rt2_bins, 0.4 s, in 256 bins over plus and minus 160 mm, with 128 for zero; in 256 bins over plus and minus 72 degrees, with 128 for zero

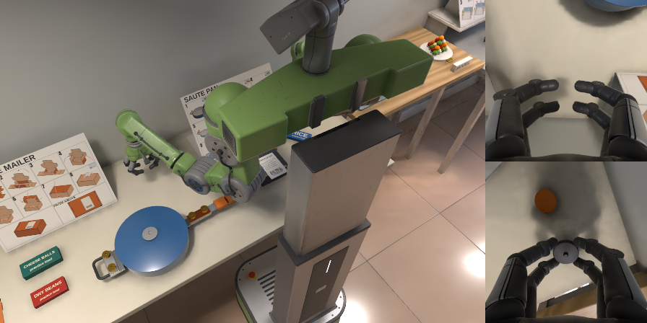R 601 -383 851, 0 -1 -100, 89 -46 0, 23, tips 19 -20 146, 18 19 146, -18 18 146, -18 -19 147. L 457 409 942, 4 0 -100, -7 100 0, 21, tips 18 19 130, 18 -18 130, -18 -17 130, -18 18 130. Base. Camera -526 464 2041, 58 -28 -77, -47 -88 -3

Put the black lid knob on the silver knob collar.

0 128 128 131 128 128 128 242 128 129 128 128 127 128 128 127 128 128 131 127 128 128 128 128 128 128 213 128 128 128 128 128 128 128 128 128 128 128 128 128 128 128
